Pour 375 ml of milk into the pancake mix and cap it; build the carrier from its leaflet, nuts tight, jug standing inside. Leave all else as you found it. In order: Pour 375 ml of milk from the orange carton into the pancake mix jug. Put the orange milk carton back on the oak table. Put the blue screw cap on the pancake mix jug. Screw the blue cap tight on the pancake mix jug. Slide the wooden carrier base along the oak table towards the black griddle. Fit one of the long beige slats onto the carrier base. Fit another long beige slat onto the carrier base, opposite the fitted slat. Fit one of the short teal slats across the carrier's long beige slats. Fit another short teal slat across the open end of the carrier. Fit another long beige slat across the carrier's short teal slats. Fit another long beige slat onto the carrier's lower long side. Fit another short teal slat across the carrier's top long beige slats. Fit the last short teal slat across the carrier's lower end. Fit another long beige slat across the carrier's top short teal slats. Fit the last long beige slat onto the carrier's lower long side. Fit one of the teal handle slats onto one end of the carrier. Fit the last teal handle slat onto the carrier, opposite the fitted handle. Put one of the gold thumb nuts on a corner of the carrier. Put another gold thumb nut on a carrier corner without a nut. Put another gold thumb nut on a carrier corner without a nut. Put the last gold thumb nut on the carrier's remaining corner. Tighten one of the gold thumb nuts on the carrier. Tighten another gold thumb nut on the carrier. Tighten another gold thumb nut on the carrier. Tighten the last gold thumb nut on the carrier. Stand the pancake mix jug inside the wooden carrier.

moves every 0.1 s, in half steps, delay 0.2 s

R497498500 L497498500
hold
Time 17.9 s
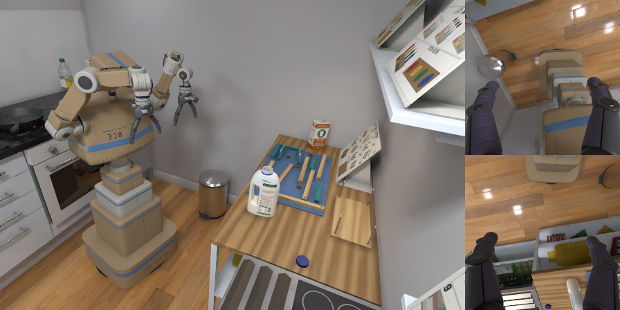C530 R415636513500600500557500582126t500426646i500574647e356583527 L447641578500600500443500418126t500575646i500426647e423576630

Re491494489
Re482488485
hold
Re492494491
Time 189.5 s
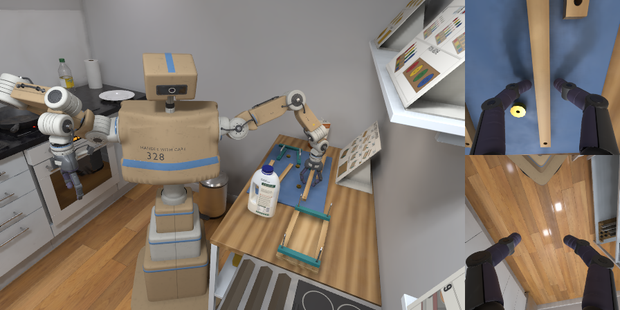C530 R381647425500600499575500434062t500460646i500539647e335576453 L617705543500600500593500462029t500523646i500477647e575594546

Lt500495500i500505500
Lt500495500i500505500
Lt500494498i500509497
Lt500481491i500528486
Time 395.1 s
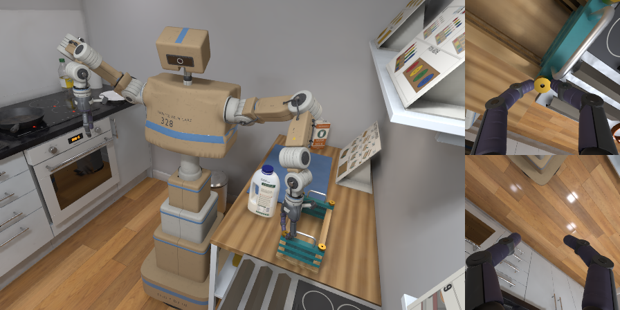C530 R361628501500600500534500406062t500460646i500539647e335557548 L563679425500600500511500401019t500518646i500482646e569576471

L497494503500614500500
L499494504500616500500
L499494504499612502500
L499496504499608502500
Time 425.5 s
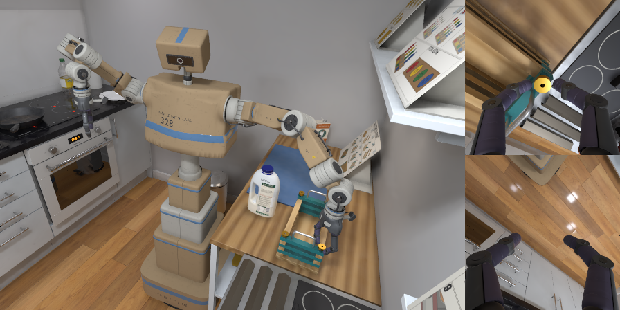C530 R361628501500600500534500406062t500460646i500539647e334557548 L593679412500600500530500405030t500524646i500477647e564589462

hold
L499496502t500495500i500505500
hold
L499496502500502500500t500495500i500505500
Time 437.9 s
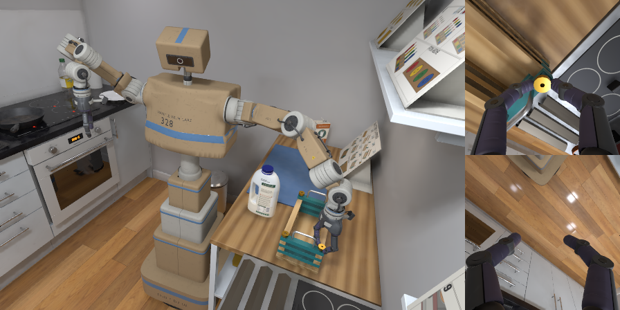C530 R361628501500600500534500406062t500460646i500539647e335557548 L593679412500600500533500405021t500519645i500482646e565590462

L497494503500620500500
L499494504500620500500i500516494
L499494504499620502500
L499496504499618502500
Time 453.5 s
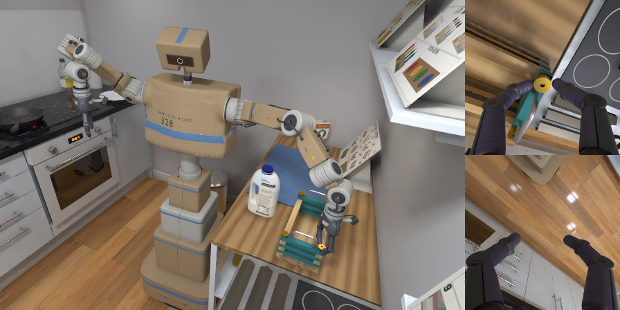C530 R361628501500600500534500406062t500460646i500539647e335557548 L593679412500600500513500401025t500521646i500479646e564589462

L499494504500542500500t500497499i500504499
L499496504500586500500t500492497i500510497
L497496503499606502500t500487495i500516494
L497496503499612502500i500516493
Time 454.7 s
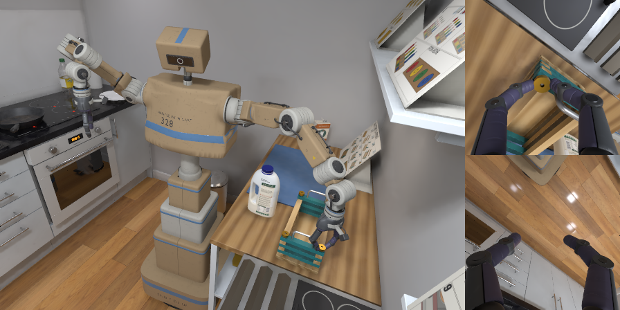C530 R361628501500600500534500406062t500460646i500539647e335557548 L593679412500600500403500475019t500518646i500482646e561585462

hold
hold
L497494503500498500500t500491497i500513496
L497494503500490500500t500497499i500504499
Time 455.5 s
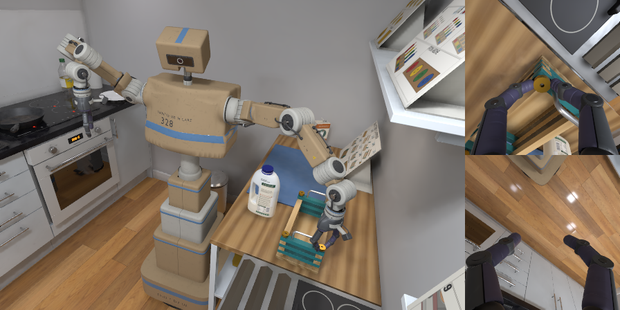C530 R361628501500600500534500406062t500460646i500539647e335557549 L593679412500600500412500453022t500519646i500481646e562585462

L497496503501378498500
L497496503501386498500t500501500
L499496504500426500500i500499500
L499496504500472500500t500501500
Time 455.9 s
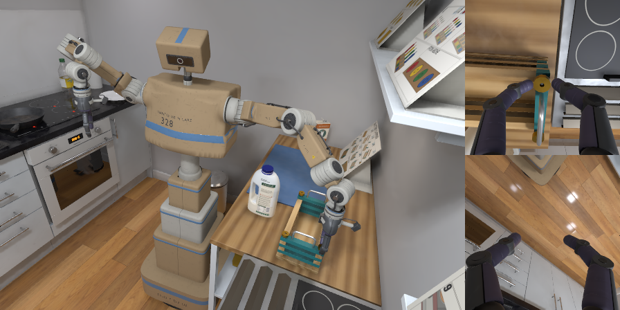C530 R361628501500600500534500406062t500460646i500539647e335557548 L593679412500600500479500402026t500521646i500479646e564587463

Lt500501500
hold
L499496502500496500500t500495500i500505500
L499496502500466500500
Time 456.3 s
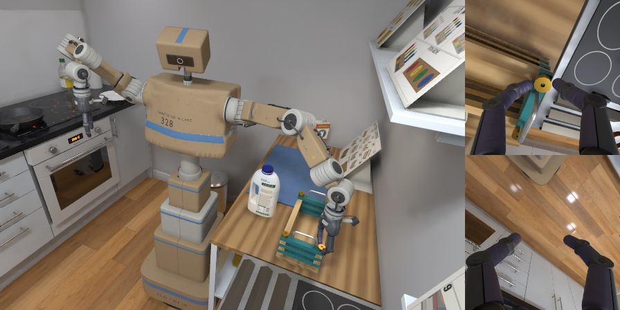C530 R361628501500600500534500406062t500460646i500539647e335557548 L593679412500600500502500400028t500523646i500478646e564588463

L497496503500438500500t500495500e500520494
L497496503500452500500t500498499i500503499
L499496504500488500500t500494497i500510496
L499496504500544500500t500490496i500516494
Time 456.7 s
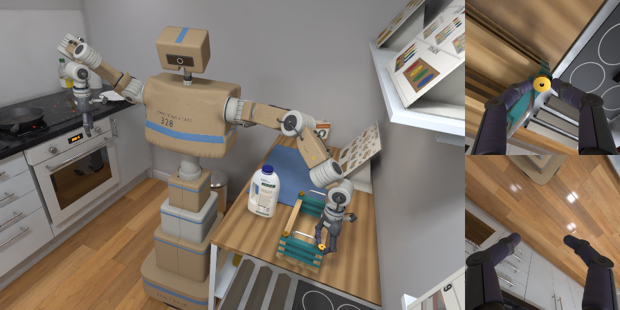C530 R361628501500600500534500406062t500460646i500539647e335557548 L593679412500600500529500404022t500519647i500480647e564589462

L497496503498588499500t500488495i500517493
L497496503498610499500
L499494504500616500500i500517494
L500494503500614500500t500489496
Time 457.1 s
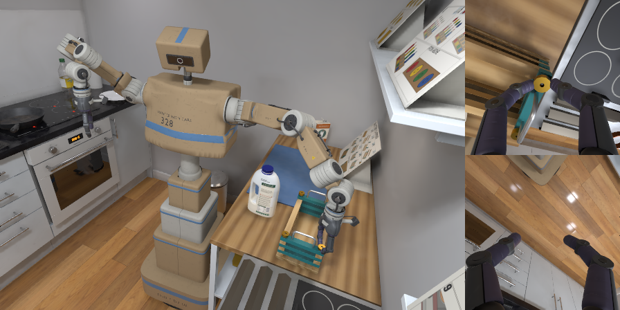C530 R361628501500600500534500406062t500460646i500539647e334557548 L593679412500600500491500400019t500518645i500482646e564589462

L499494502500614500500
L499494502497616500500
L499494502499604502500
L499496502499568502500
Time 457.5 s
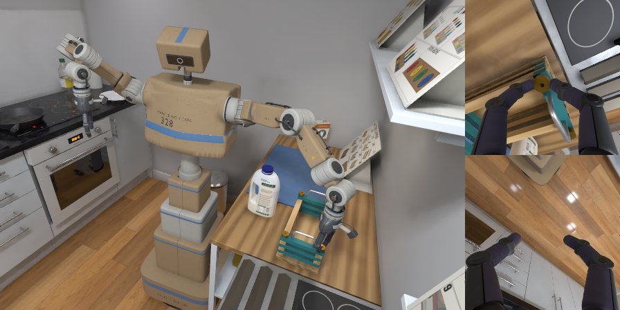C530 R361628501500600500534500406062t500460646i500539647e334557548 L593679412500600501421501439019t500518645i500482646e562586462

L499496502500526500500
hold
hold
Lt500492497i500513495
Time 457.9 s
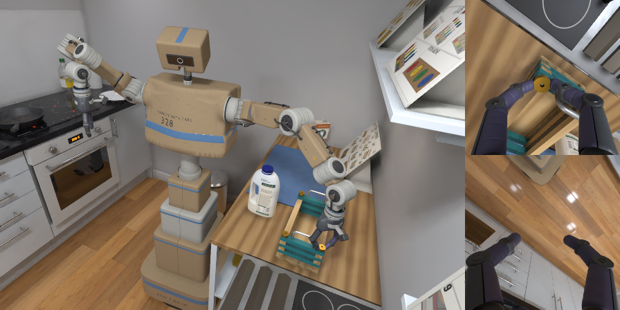C530 R361628501500600500534500406062t500460646i500539647e334557548 L593679412500600501403500476019t500518645i500482646e562585461

L499494502497488500500t500497499i500505499
L499494502497448500500t500501500i500499500
L499496502498404499500t500503500i500497500
L497496503500380500500t500503500i500497500
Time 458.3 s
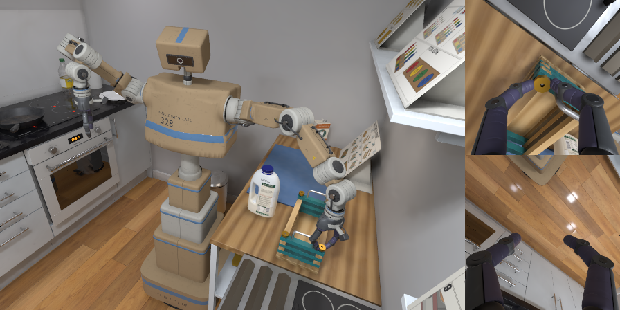C530 R361628501500600500534500406062t500460646i500539647e334557548 L593679412500600500405500470020t500518646i500482647e562585462

L497496503500374500500
L499496504500376500500
L499496504501386498500
L498496506500424500500
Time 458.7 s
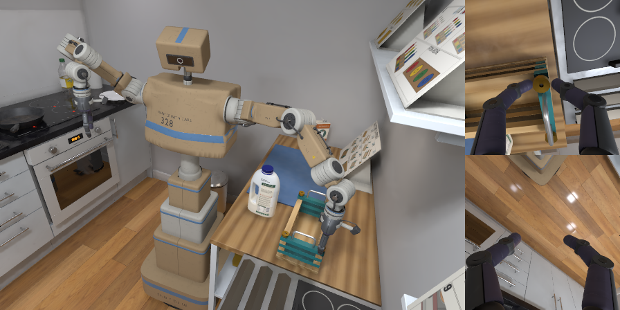C530 R361628501500600500534500406062t500460646i500539647e334557548 L593679411500600499458499409027t500521646i500478647e563586462

L497496503500470500500t500501500
hold
Li500499500
L497496503500494500500t500496500i500505500
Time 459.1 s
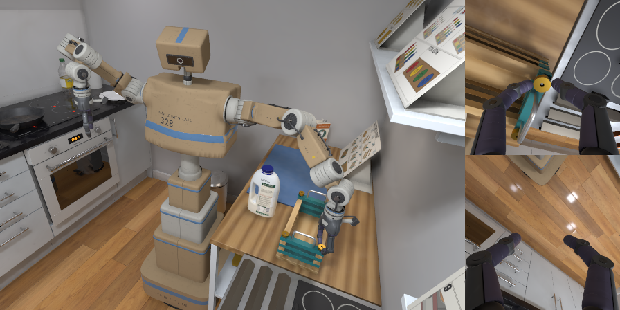C530 R361628501500600500534500406062t500460646i500539647e334557548 L593679412500600500502500400027t500522646i500478647e564588463

L499496504500456500500
L499496504500422500500t500496500e500524494
L499496504500438500500t500499500i500503499
L497496503500484500500t500495498i500510496
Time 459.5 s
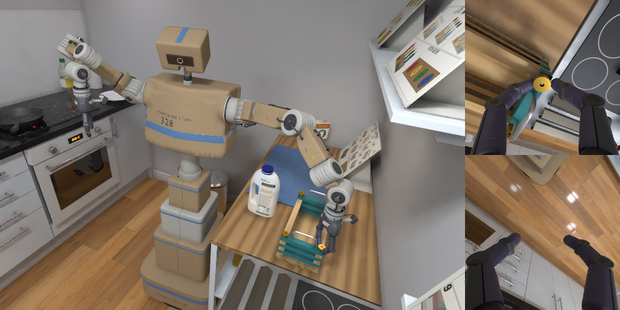C530 R361628501500600500534500406062t500460646i500539647e334557548 L593679412500600500522500402023t500520646i500480647e564588462

L497496503501544498500t500491496i500516493
L497496503500594500500t500489496i500517493
L497494503500618500500t500489496i500517493
L497494503500620500500
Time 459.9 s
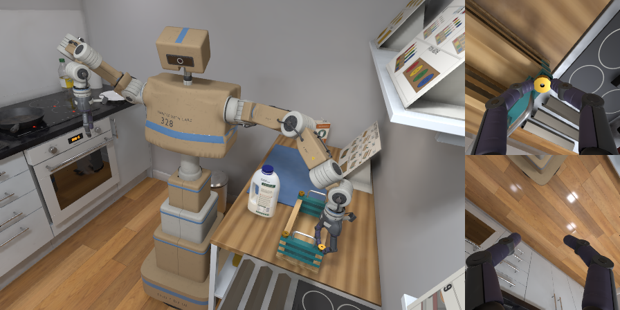C530 R361628501500600500534500406062t500460646i500539647e335557548 L593679412500600501519500402019t500518645i500482646e564590462

L497494503500620500500
L497494503499622502500
L499494502499620502500
L499494502497612500500
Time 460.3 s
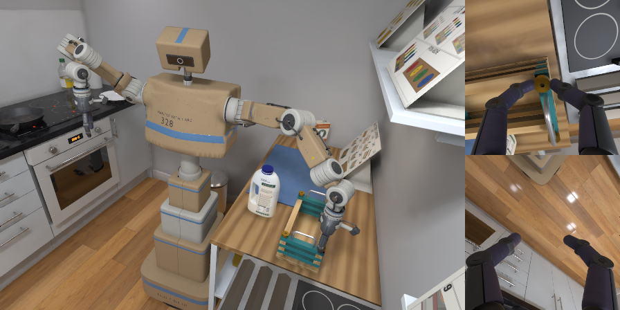C530 R361628501500600500534500406062t500460646i500539647e334557548 L593679412500600501438501422019t500518645i500482646e563587462

L497494503497574500500
L497494503500530500500
hold
hold
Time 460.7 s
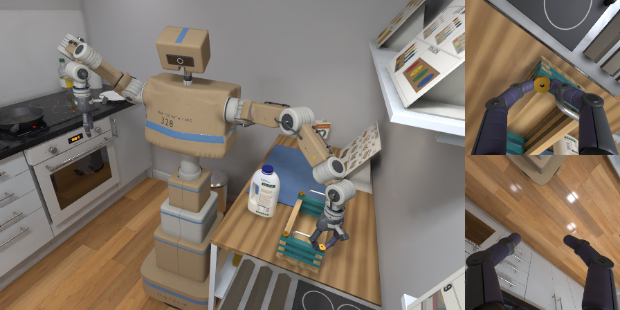C530 R361628501500600500534500406062t500460646i500539647e334557548 L593679412500600500403500475019t500518645i500482646e562585462

Lt500492497i500513495
L499494502497490500500t500497499i500505499
L499494502497448500500t500501500i500499500
L499494502500404500500t500503500i500497500
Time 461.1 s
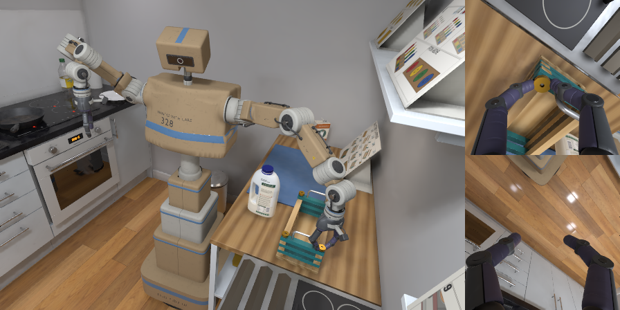C530 R361628501500600500534500406062t500460646i500539647e334557548 L593679412500600500403500475019t500518645i500482646e561585462

L499494504500382500500
L498496506500378500500t500502500
L499496504500378500500
L499496504501384498500t500501500
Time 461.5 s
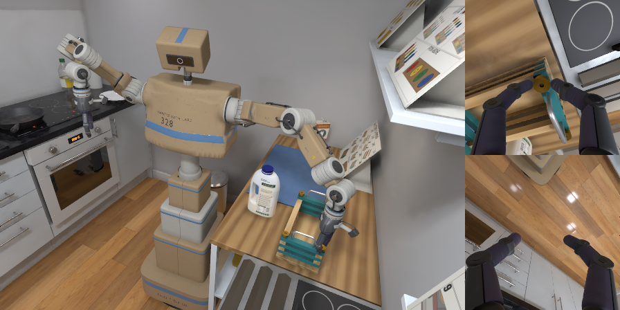C530 R361628501500600500534500406062t500460646i500539647e334557548 L593679412500600499439499420025t500520645i500479646e563586462

L499498504501426498500i500499500
L497496503500470500500t500501500
L497496503500496500500
hold
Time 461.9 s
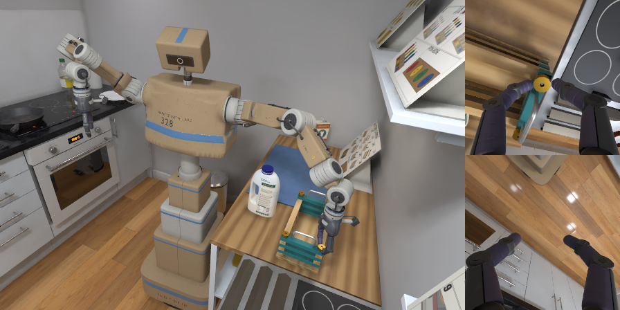C530 R361628501500600500534500406062t500460646i500539647e334557548 L593679412500600500501500400026t500521645i500478646e564588462

L497496503500496500500t500497500i500504500
L499496504500470500500
L499496504500446500500t500497500i500504500
L499496504500456500500t500502500i500501500
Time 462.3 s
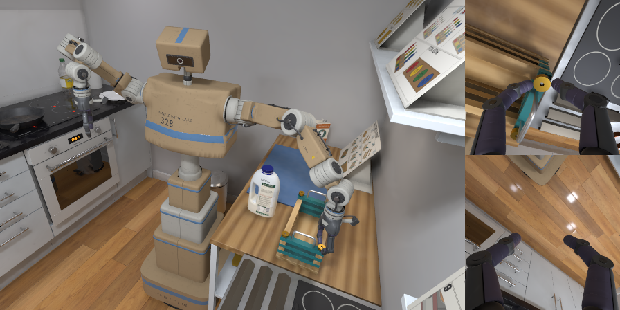C530 R361628501500600500534500406062t500460646i500539647e335557548 L593679412500600500505500400025t500521645i500479646e564588462

L499496504500490500500t500497499i500506498
L499496504500542500500t500492498i500512496
L499496502500588500500t500488496i500517493
L499496502500608500500
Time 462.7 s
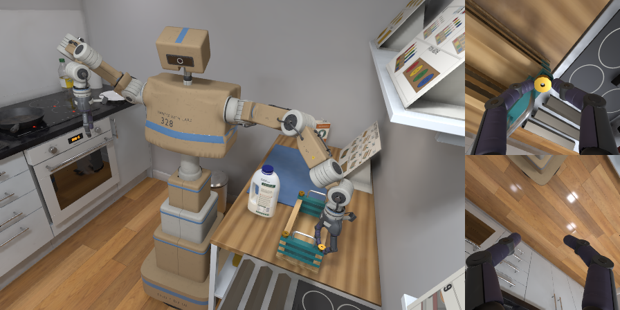C530 R361628501500600500534500406062t500460646i500539647e335557548 L593679412500600500524500403022t500520645i500482646e564589462

L497496503500614500500t500489496i500517493
L497496503498614499500
L497496503497614500500
L497494503499612502500
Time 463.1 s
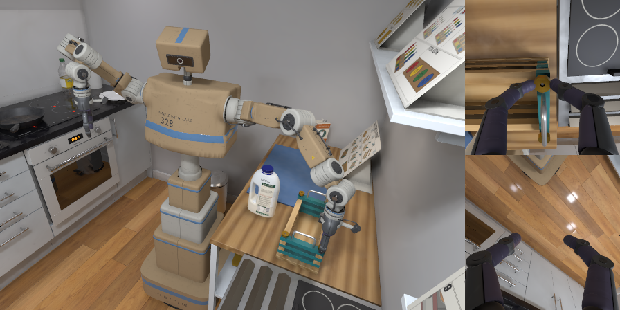C530 R361628501500600500534500406062t500460646i500539647e335557548 L593679412500600501451501413019t500518645i500483646e563587462

L499494502500606500500
L499496502500566500500
hold
hold
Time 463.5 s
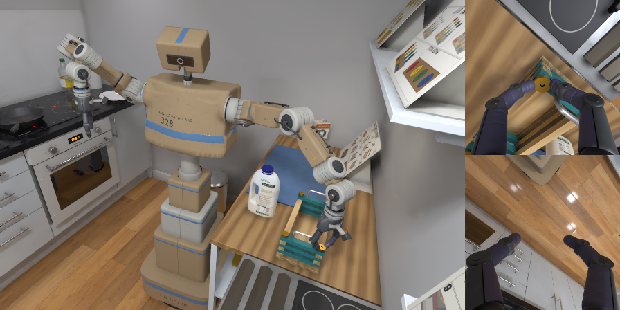C530 R361628501500600500534500406062t500460646i500539647e335557548 L593679412500600500404500471019t500518645i500482646e561585461

hold
Lt500495498i500509497
L497494503500490500500t500499500i500501500
L497494503500450500500t500502500i500498500
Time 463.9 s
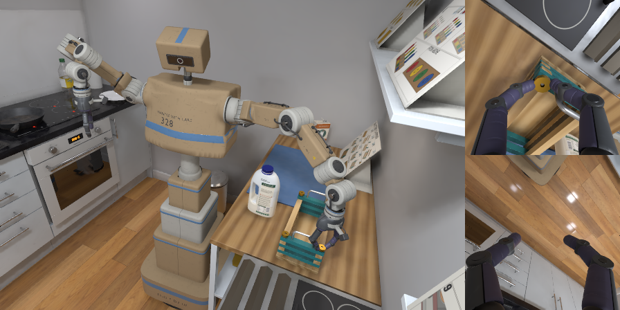C530 R361628501500600500534500406062t500460646i500539647e334557548 L593679412500600500403500475019t500518645i500482646e561585461

L497496503500406500500t500503500i500498500
L499496504500382500500e513514506
L499496504498376499500t500501500
L498496506500376500500
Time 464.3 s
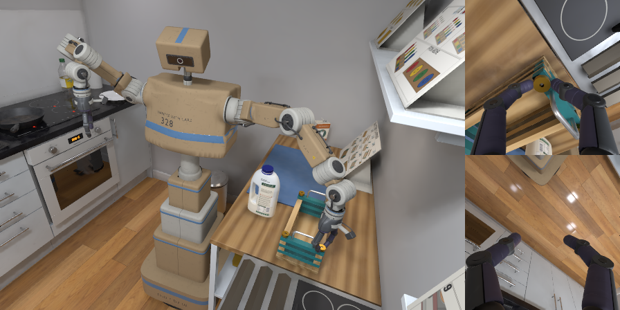C530 R361628501500600500534500406062t500460646i500539647e334557548 L593679412500600500423500436025t500520645i500479646e562585462

L497496503501384498500i500500499
L497496503501428498500t500501500i500499500
L497496503500470500500
L499496504500494500500
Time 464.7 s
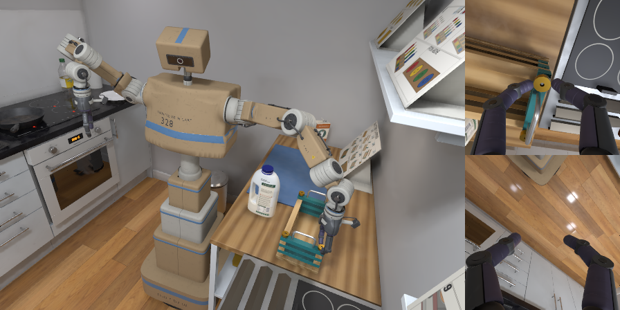C530 R361628501500600500534500406062t500460646i500539647e335557549 L593679412500600500496500400025t500521645i500479646e564588463

hold
L499496504500494500500t500497501i500504501
L499496502500460500500
L500498503500430500500t500496500i500505500
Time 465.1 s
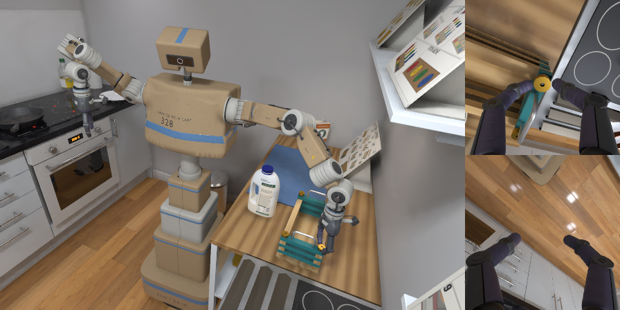C530 R361628501500600500534500406062t500460646i500539647e335557548 L593679412500600500502500400027t500522645i500478646e564588462

L499498504500444500500t500495500i500501500
L499496504500484500500t500499500i500503499
L497496503500544500500t500495498i500510497
L497496503500592500500t500491496i500517494
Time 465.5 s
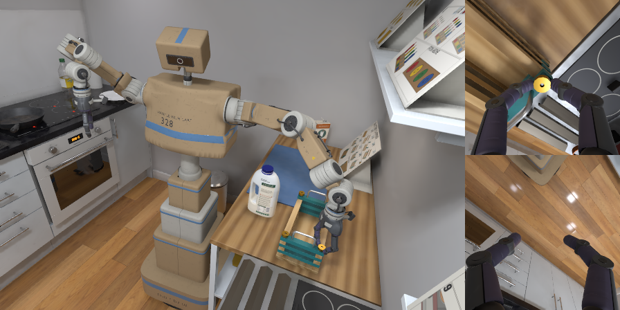C530 R361628501500600500534500406062t500460646i500539647e335557548 L593679412500600500537500407021t500519646i500481647e564590462

L499496504500614500500t500488495i500520492
L499494504498620499500
L497494503498620499500t500488495
L497494503500620500500
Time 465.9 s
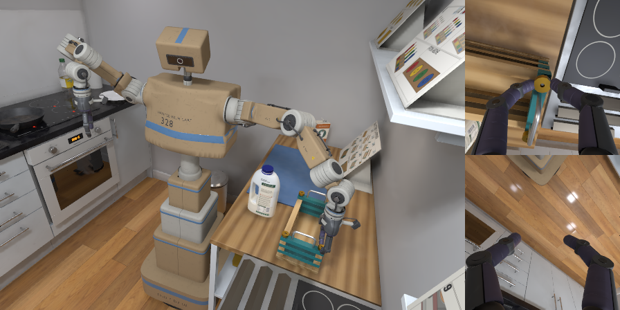C530 R361628501500600500534500406062t500460646i500539647e335557548 L593679412500600501475501403019t500518646i500483647e564588462

L497494503500618500500
L499494504499612502500
L499494504499570502500
L499494504500528500500
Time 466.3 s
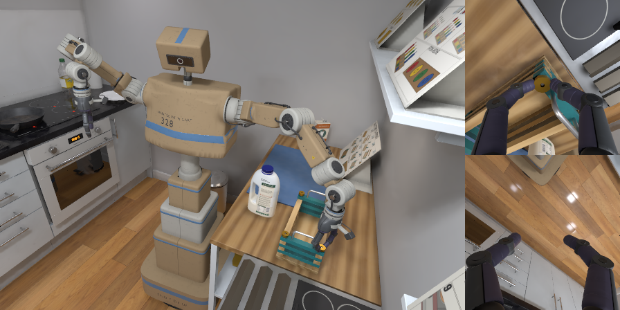C530 R361628501500600500534500406062t500460646i500539647e335557548 L593679412501600500411501455019t500518646i500483647e562585462

hold
hold
hold
hold
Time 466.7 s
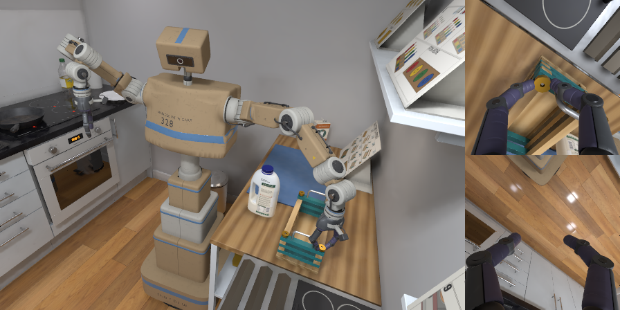C530 R361628501500600500534500406062t500460646i500539647e335557549 L593679412500600500403500476019t500518646i500483647e561585462

hold
hold
hold
Lt500494498i500509497
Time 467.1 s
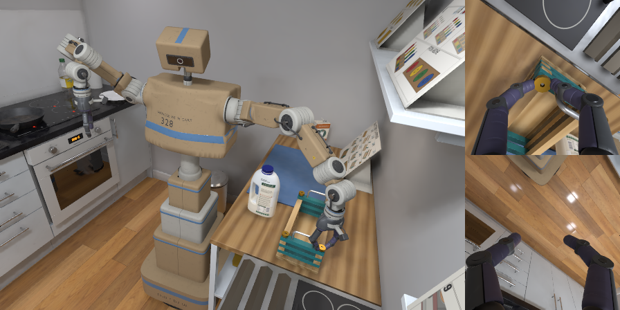C530 R361628501500600500534500406062t500460646i500539647e334557549 L593679412500600500403500476019t500518646i500483647e561585462

L497492503499490502500t500499500i500501500
L497492503499454502500t500502500i500498500
L497494503500416500500t500504500i500496500
L499494502500396500500
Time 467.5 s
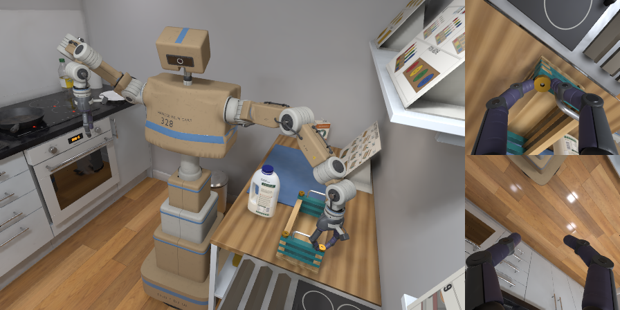C530 R361628501500600500534500406062t500460646i500539647e334557549 L593679412500600500405500470021t500519646i500482647e562585462

L499496502500394500500
L499496504500392500500i500498500
L497496503501390498500i500499500
L497496503501392498500e504524495
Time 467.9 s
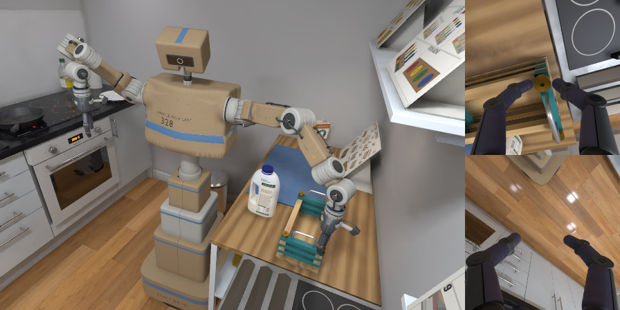C530 R361628501500600500534500406062t500460646i500539647e335557548 L593679412500600500449499414028t500522646i500478647e563586462

L499498504501398498500
L499496504500434500500
hold
L497496503500496500500
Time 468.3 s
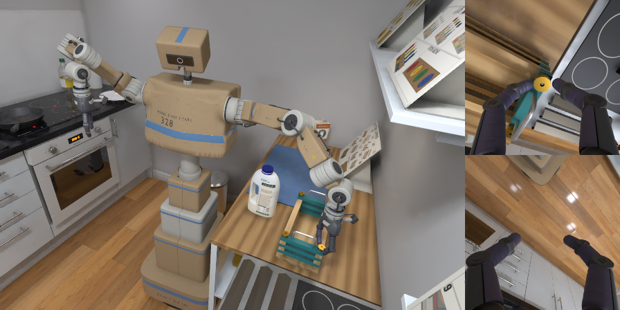C530 R361628501500600500534500406062t500460646i500539647e334557548 L593679412500600500519500402029t500522646i500477647e564589462

hold
hold
hold
hold
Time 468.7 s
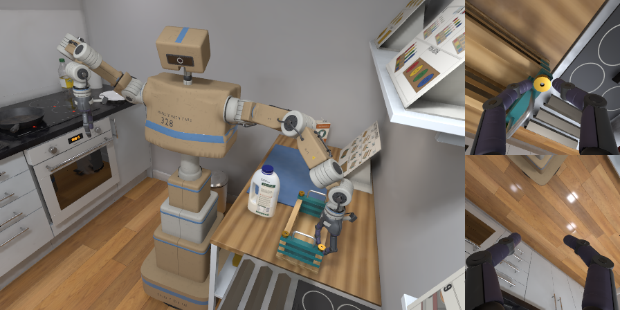C530 R361628501500600500534500406062t500460646i500539647e334557548 L593679412500600500524500403029t500522646i500477647e564590462

hold
hold
hold
L497498503t500495500i500506499
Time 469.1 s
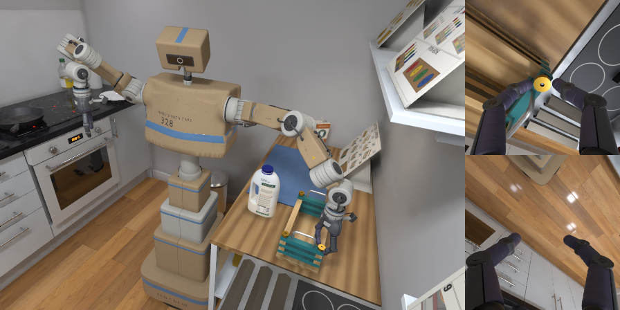C530 R361628501500600500534500406062t500460646i500539647e334557548 L593679412500600500524500403029t500522646i500477647e564590462

hold
Lt500495500i500506500
L499496504t500499500i500501500
Lt500487495i500519492
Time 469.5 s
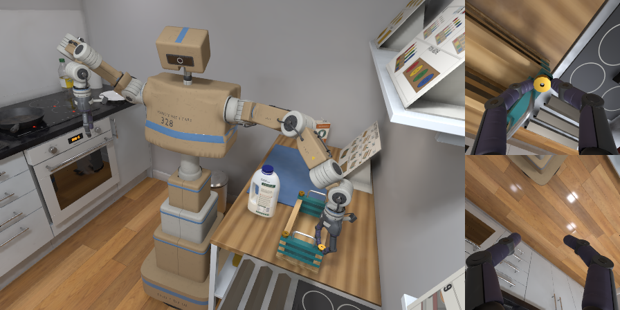C530 R361628501500600500534500406062t500460646i500539647e334557548 L593679412500600500524500403022t500519646i500481647e564590462

Lt500475488i500536480
Lt500467480i500546468
Li500544470
Lt500467481i500545470
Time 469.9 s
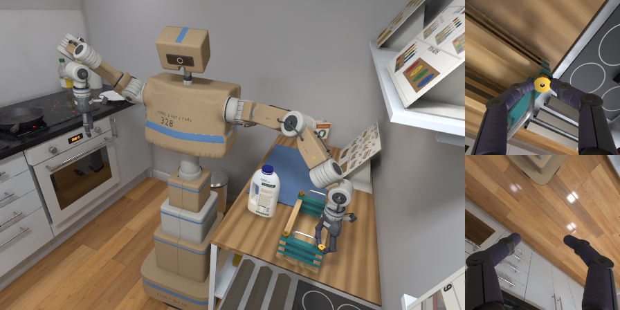C530 R361628501500600500534500406062t500460646i500539647e334557548 L593679412500600500524500403018t500517646i500483646e564590462

Lt500468482
L499494504500502500500
hold
L499494504498520499500
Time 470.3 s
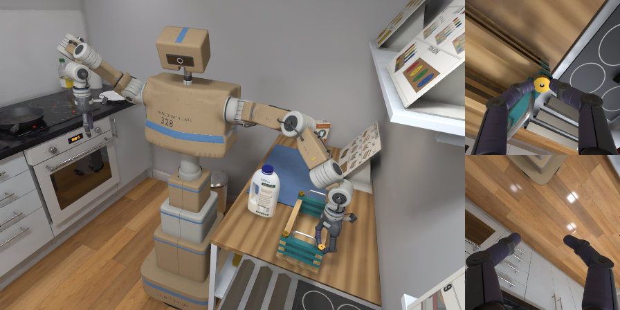C530 R361628501500600500534500406062t500460646i500539647e334557549 L593679412500600500524500403017t500516645i500483646e564590462

L499496504498552499500
L499496504500576500500
L499496504500586500500
L499496504500588500500
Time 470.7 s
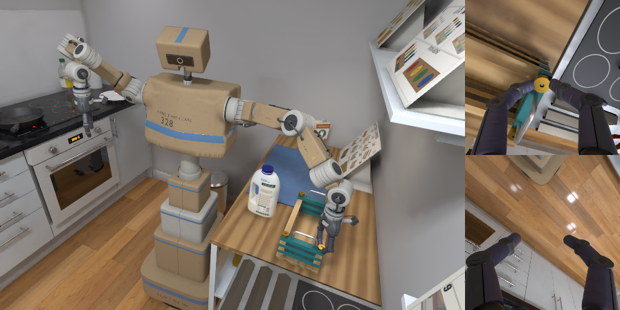C530 R361628501500600500534500406062t500460646i500539647e334557549 L593679412500600500500500400017t500516645i500483646e564589462

L499496504500588500500
L499496504499586502500
L499496504499588502500
L499496504498588499500
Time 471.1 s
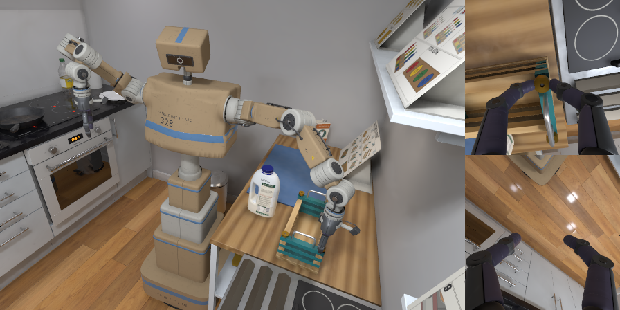C530 R361628501500600500534500406062t500460646i500539647e334557548 L593679412500600500442500419017t500516645i500483646e563587462

L499496504498586499500
L499496504499568502500
L500496503500536500500
hold
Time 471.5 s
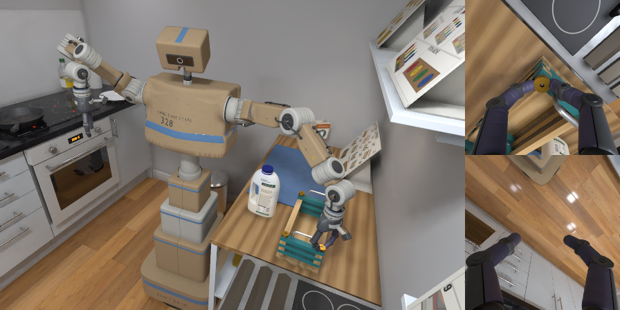C530 R361628501500600500534500406062t500460646i500539647e334557548 L593679412500600500406500466017t500516645i500483646e562585462

L500496503500502500500
hold
hold
L499494504500498500500t500483492i500526488
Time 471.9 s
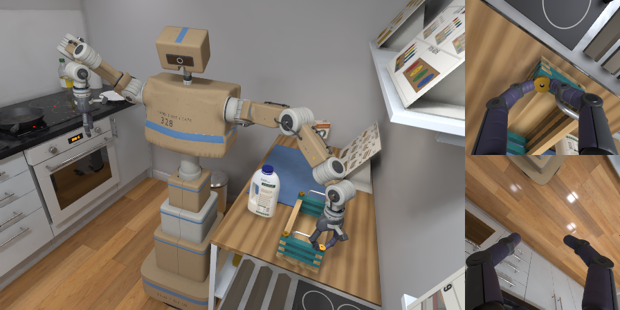C530 R361628501500600500534500406062t500460646i500539647e334557548 L593679412500600500403500476017t500516645i500483646e562585462

L499494504500490500500t500499500i500501500
L499494502498454499500t500502500i500498500
L499494502498416499500t500503500i500496500
L497496503500394500500
